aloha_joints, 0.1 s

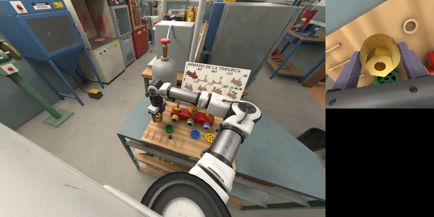R joints 25 93 -91 113 -88 88 8, 631 235 65, 0 -1 -100, 98 -17 0, 58. Torso joints 626. Base. Camera 244 32 598, 63 28 -72, 40 -92 0
[0.442, 1.615, -1.594, 1.973, -1.540, 1.537, 0.132, 0.52, 0.626, 0.000, 0.000, 0.000]

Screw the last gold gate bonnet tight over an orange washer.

[0.473, 1.639, -1.541, 1.938, -1.496, 1.581, -0.339, 0.47, 0.627, 0.000, 0.000, 0.000]
